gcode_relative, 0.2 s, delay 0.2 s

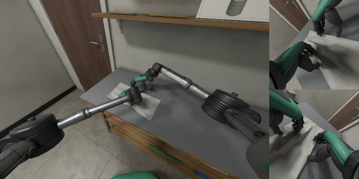R 631 -119 830, -4 7 -100, 50 87 4, 62, tips 15 8 124, 21 85 125, 4 86 125, -12 86 122, -27 88 109. L 537 -47 818, 10 -4 -99, -93 -35 -8, 41, tips 15 -20 124, 21 -75 125, 4 -77 125, -13 -75 122, -28 -77 109. Base. Head -9 34. Camera 151 -13 1281, 72 -12 -68, -15 -99 2

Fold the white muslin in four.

T1 G91 G1 X0.0 Y0.0 Z0.0 A0.0 B0.0 C0.0 S62.9
T2 G91 G1 X0.2 Y0.0 Z2.0 A0.0 B0.0 C0.0 S37.1
T2 M100 (middle) 0.0 1.6 0.7
T2 M100 (ring) 0.0 1.5 0.0
T2 M100 (little) -0.1 1.7 0.0
